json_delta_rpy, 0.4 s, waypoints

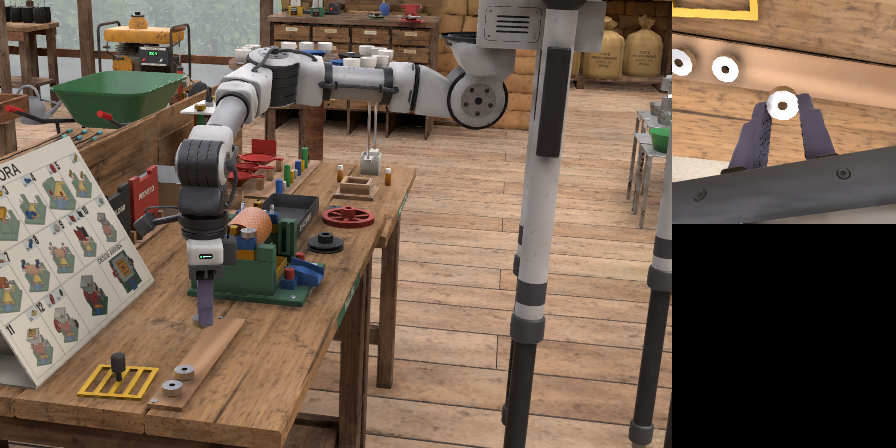R 591 455 883, 0 1 -100, 37 -93 -1, 25. Base. Camera 191 1586 1399, 17 -94 -30, -98 -19 2

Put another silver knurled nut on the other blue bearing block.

{"arm": {"position": {"x": 2.0, "y": -86.5, "z": 71.1}, "rotation": {"roll": -0.3, "pitch": 0.1, "yaw": 7.2}, "grip": 0.00}, "base": {"forward": 0.1, "left": -0.1, "turn_left": 0.0}}
